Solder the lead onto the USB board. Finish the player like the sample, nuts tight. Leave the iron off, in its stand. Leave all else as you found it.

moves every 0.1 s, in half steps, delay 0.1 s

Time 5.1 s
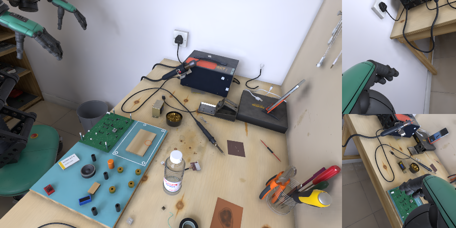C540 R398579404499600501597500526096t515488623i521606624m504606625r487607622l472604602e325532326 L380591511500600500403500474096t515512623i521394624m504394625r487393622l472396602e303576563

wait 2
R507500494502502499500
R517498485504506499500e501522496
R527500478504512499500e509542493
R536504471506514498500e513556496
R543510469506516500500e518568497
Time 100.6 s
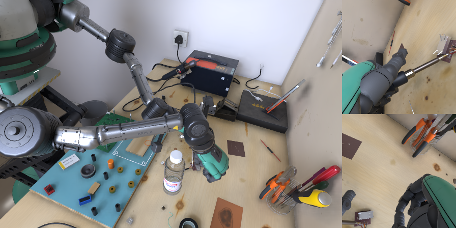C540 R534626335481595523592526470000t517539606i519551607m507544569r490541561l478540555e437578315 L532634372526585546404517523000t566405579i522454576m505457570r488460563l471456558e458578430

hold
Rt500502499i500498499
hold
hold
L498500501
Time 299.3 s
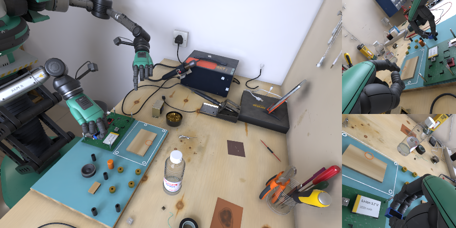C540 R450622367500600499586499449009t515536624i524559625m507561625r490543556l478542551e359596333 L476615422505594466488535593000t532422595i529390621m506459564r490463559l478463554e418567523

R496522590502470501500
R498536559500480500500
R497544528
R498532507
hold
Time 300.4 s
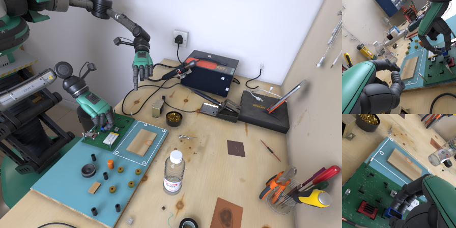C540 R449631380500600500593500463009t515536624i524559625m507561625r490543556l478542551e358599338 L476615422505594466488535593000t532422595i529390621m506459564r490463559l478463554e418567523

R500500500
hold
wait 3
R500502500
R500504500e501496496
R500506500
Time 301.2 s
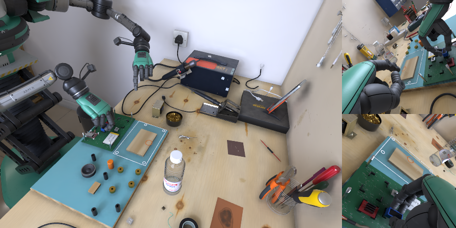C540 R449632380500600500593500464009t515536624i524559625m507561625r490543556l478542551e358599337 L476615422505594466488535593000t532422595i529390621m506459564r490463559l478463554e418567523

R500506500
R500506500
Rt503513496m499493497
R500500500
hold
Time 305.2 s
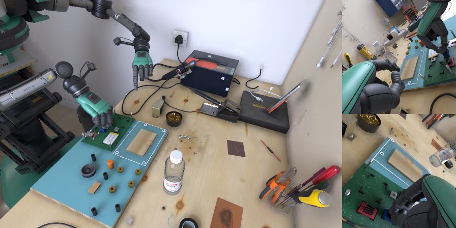C540 R449630380500600500593500464000t515544623i523550625m506550624r490540562l479540555e359599337 L476615422505594466488535593000t532422595i529390621m506459564r490463559l478463554e418567523

R498522499t502519492i498491496m500492495r500501497l500500498
R498524499r500501497l500500498
R498528499m500493496l500501498
R498532499r500501498l500501498
R498528499r500501498
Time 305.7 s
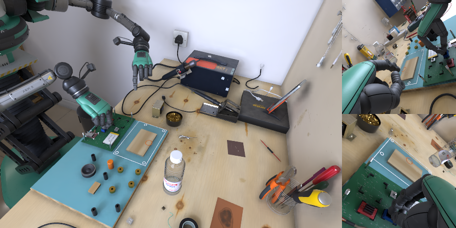C540 R449631380501600500593499464000t515545623i524550625m506550624r490541558l478541552e358599337 L475614422505594465489535593000t532422595i529390621m506459564r490463559l478463554e418567523

R498524499
R498520499
R498514501r500501499l500501499
R498510501
R498504501
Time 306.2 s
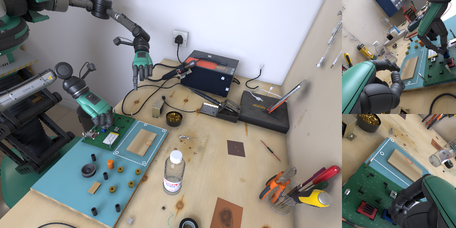C540 R449631380500600500593500464000t515545623i524550625m506550624r490542556l478542551e359599337 L476615422505594466488535593000t532422595i529390621m506459564r490463559l478463554e418567523

R498500501
R498496501r499501500
R498492501t502517492m499492496
R500488500
R500490500
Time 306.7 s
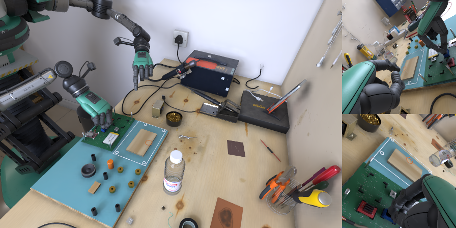C540 R449629380499600500593501464000t515546623i525550625m506550624r490543556l478542551e359599337 L476615422505594466488535593000t532422595i529390621m506459564r490463559l478463554e418567523

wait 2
Rt501514494i497492497m500494497r500501499
R499496498t501508496i498495498m500497498r500501498l500501499 L501498502
R500476492t500498499i500503500m500505500r500499501l500500501 L510486506500504500500
R499458482500504500500t499481501i501518502m500520502r500499504l501499503 L520474513500510500500
R499460452500516500500t499469501i500528501m500528502r500499508l501498506e499484480 L525466516500512500500
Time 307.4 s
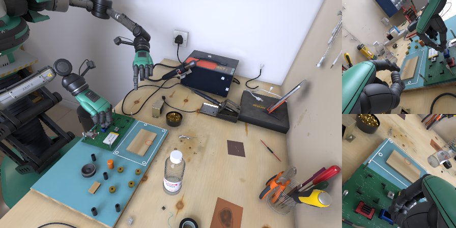C540 R449626379500600500593500464000t516544623i525553625m506553624r490543556l478542551e360597337 L477613422504594465490535593000t532422595i529390621m506459564r490463559l478463554e419567522

R497476422500528500500t500471501i500524500m500525501r500498506l501498505e489486474 L525466516500514500500
R496488402499534498500t500483500i499515499r500499503e481490470 L527464515500514500500
R494496396500536500500i499506499r500500502l500500502e478492473 L527464515500512500500
R495500393500536500500t500499500i499502499m500500499r500500502l500500502e478492475 L527466515500512500500
R495498393500536500500r500500502 L525468516500510500500
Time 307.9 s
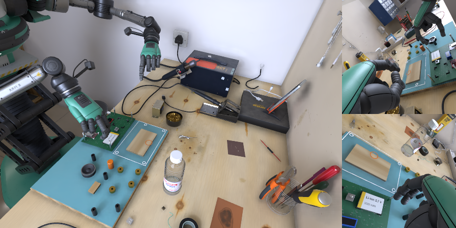C540 R448621358500600500581501442054t515512624i524581626m506582626r490542563l478540557e356594330 L484604427500594465501535594000t532422595i529390621m506459564r490463559l478463554e423566518

R494502398500536500500 L515480510500508500500
R497506405498534501500r500499501l501500501
R496522435498524501500
R499534465r500499501
R499528488l500499501
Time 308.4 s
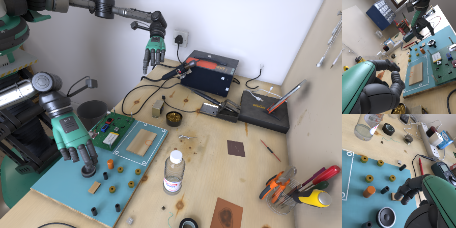C540 R448624336500600500563501422053t515513624i524581625m506580625r490540565l479540559e353594327 L486601428498594465505535594000t532422595i529390621m506459564r490463559l478463554e424566516

R499510496499500498500
hold
hold
R501516502
R501530504
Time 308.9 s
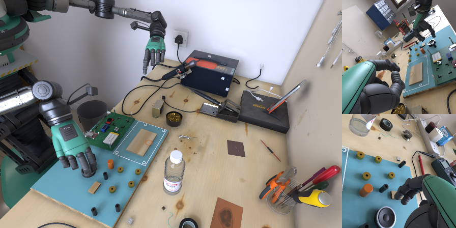C540 R448627335500600500563500422053t515513624i524581625m506580625r490540566l478539560e352595327 L486601428498594465505535594000t532422595i529390621m506459564r490463559l478463554e424565516

R501538504
R501532502
R500520500
hold
hold
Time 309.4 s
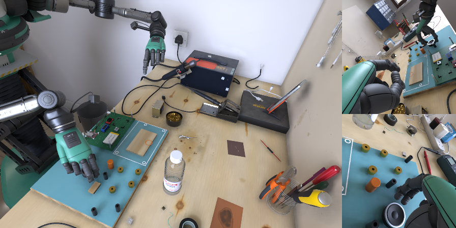C540 R448634336500600500563500422053t515513624i524581625m506580625r490540566l478539560e351597328 L486601428498594465505535594000t532422595i529390621m506459564r490463559l478463554e424565516

hold
Rt500505500i500495500m500496500
hold
Rt500505500i500495500m500496500
Rt500504500i500496500m500496500
Rt500503500i500496500m500496500
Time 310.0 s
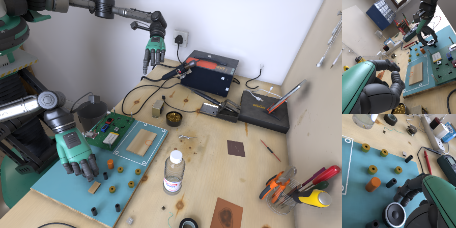C540 R448634336500600500563500422042t515519624i524575625m506575625r490540566l478539560e351597328 L486601428498594465505535594000t532422595i529390621m506459564r490463559l478463554e424565516

Rt500503500i500496500m500496500
Rt500503500i500496500m500496500
Rt500500501i500496500m500496500
Rt500501500i499500500m501500500
Rt500508499i499499500m500499500r500500499l501500499
Rt501514497i499496499m500496499r500500497l501500497
Rt501514497i500494499m499494498
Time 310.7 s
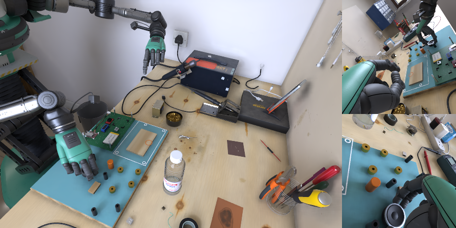C540 R448634336500600500563500422036t515521624i523572625m506572625r490540565l479539559e351597328 L486601428498594465505535594000t532422595i529390621m506459564r490463559l478463554e424566516

Rt501514497i500492499m500492498r500500497l501500497
Rr500500497l501501497
hold
Rr500500497l500500498
Rr500501497l500500498
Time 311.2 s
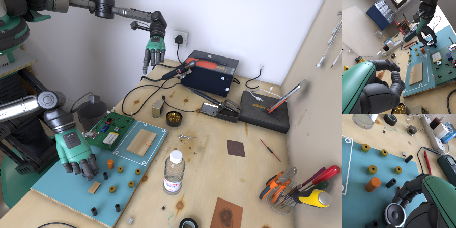C540 R448634336500600500563500422034t515522624i524571626m506571625r490540560l479540554e351597328 L486601428498594465505535594000t532422595i529390621m506459564r490463559l478463554e424566516

R501486502
R500458506e512486492
R507438527r500501498l500501498e527482499
R516436556498498501500
R524454587
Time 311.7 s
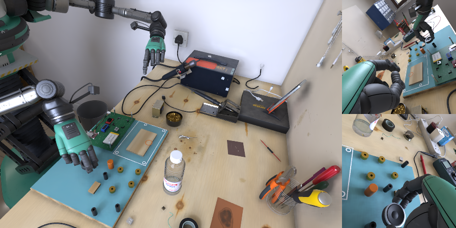C540 R449626339500600500563500422034t515522624i524571626m507571625r490541557l479540552e353595328 L486601428498594465505535594000t532422595i529390621m506459564r490463559l478463554e424566516

R528476602500498500500r499501499l500501499
R530494608500498500500
R529500610500496500500e551498558
R528500608e552494560
R530500608500496500500e549492565
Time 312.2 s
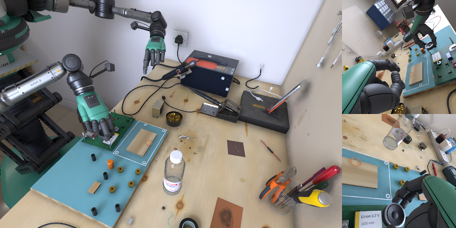C540 R456621368500600500565500424034t515522624i524571626m507571625r490542556l478542551e369594343 L486601428498594465505535594000t532422595i529390621m506459564r490463559l478463554e424566516

R529504606e544492569
R528508600502496499500
R519522578
R510538545
R502538516
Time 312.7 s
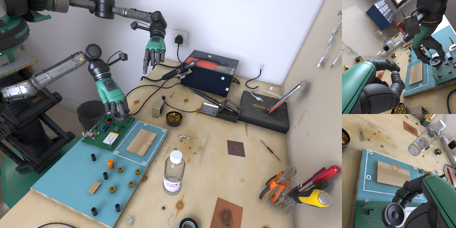C540 R462626389500600500567500426034t515522624i524571626m507571625r490542556l478542551e376593358 L486601429498594465505535594000t532422595i529390621m506459564r490463559l478463554e424566516

R501520502
R500504500
hold
hold
R500506500
R500512500
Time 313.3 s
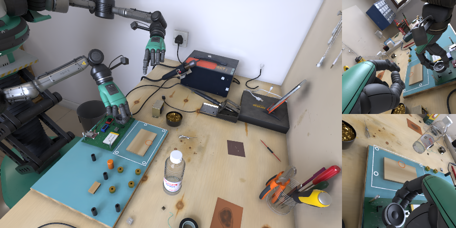C540 R462629390500600500567500426034t515522624i524571626m507571625r490542556l478542551e376594359 L486601428498594465505535594000t532422595i529390621m506459564r490463559l478463554e424566516

R500516500
R500512500
R500508500
R500506500
hold
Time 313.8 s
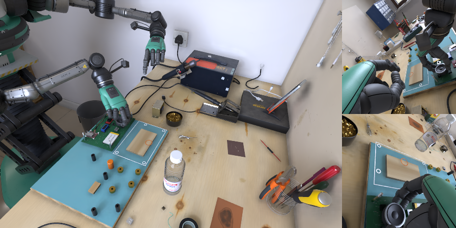C540 R462632390500600500567500426034t515522624i524571626m507571625r490542556l478542551e375595359 L486601428498594465505535594000t532422595i529390621m506459564r490463559l478463554e424566516

hold
hold
Rt501507499i499496499m500496499
Rt501500500i500499500m500499500
Rt500499500i500501500m500501500
R498500501498500501500t500499500i500502500m500502500
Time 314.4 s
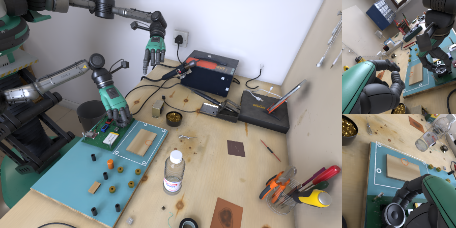C540 R462632390500600501567500426036t516521624i524572626m507571626r490542556l478542551e375595359 L486601428498594465505535594000t532422595i529390621m506459564r490463559l478463554e424566516

Rt500499500i500503500m500503500
Rt500497500i500503500m500503500
R500500500
Rt499496500
hold
Rt499500500m500501500
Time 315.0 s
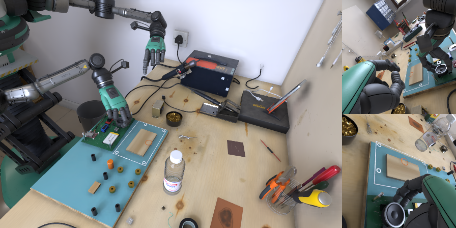C540 R462632390500600500567500426044t515517624i524576626m507575625r490542556l478542551e375595359 L486601428498594465505535594000t532422595i529390621m506459564r490463559l478463554e424566516

Rt500501500
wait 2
R499470498
R499442490500498500500t500503500i499496500m500497500r500498510l501497509
R500436456500488500500t500505500i499494500m500495500e498482455
R501456421500478500500t500505500m500495500e482488426
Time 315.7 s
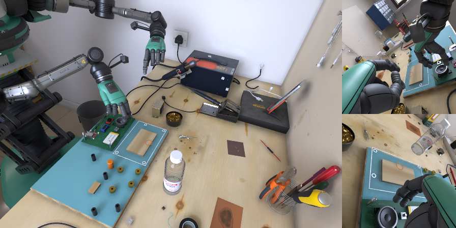C540 R462624387500600500569500428038t515520624i524572626m507573625r490540564l479539558e376593356 L486601429498594465505535594000t532422595i529390621m506459564r490463559l478463554e424566516

R500476394500472500500t500504500m500496500e465494412
R499492386502468499500t500503499i500497499e456496415
R501498384502468499500t500501500i500499500
R501498384500468500500t500502500i500498500m500498500
R499498386500468500500t500507499i500497499m500496499r500500498l500501498
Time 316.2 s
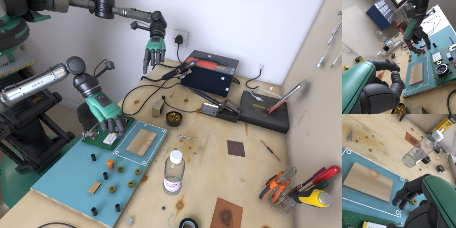C540 R463621359500600500586500449029t515524624i523568626m507569625r490540566l479539560e365591335 L486601428498594465505535594000t532422595i529390621m506459564r490463559l478463554e424565516

R501500390500470500500t500500501i500501500m500501500r501500500l500501500
R500516417500478500500t500498500m500502500r500500501
R501528450500486500500
R501524481
R500508494
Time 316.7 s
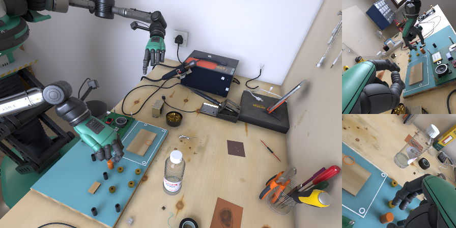C540 R463625341500600500593500465030t515524624i523569625m507569625r490540566l478540560e359590328 L486601428498594465505535594000t532422595i529390621m506459564r490463559l478463554e424566516

hold
hold
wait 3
R499500502
hold
hold
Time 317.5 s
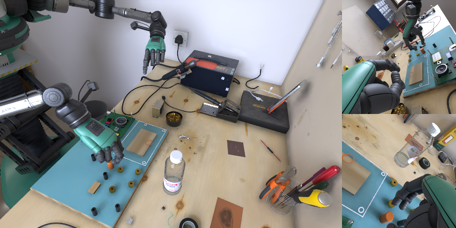C540 R463625341500600500593500464030t515524624i523569625m507569625r490540566l478540560e358590328 L486601428498594465505535594000t532422595i529390621m506459564r490463559l478463554e424566516

hold
R500510500
R500522500
R500530500
R500526500
R500516500
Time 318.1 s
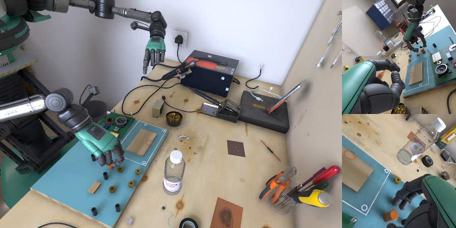C540 R463630341500600500593500464030t515524624i523569625m507569625r490540566l478540560e358591328 L486601428498594465505535594000t532422595i529390621m506459564r490463559l478463554e424566516

hold
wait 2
Rt500504500i500495500m500495500
hold
Rt500504500i500494500m500495500
Rt500503500i500494500m500495500
